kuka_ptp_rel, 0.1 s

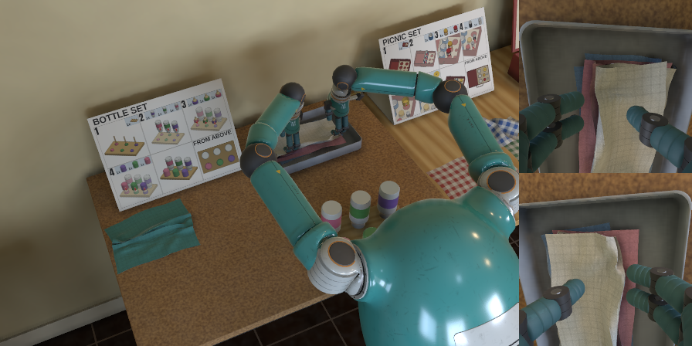R joints 120 46 -81 70 -92 81 54, 670 -106 88, 24 -2 -97, -97 4 -24, 36, tips 0 -27 145, 12 26 147, -12 26 146. L joints 127 40 -93 64 -82 74 48, 675 62 86, 24 -1 -97, 97 -6 24, 37, tips 0 27 146, 12 -26 146, -12 -26 147. Torso joints 373. Base. Camera -562 657 1405, 64 -25 -73, -43 -90 -6

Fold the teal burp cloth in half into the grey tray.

R: PTP_REL {A1 0.59, A2 -0.63, A3 0.40, A4 -2.00, A5 1.33, A6 1.64, A7 -1.38}
R: GRIP(36.2)
L: PTP_REL {A1 0.38, A2 -0.76, A3 0.63, A4 -2.44, A5 1.34, A6 1.93, A7 -1.68}
L: GRIP(36.8)
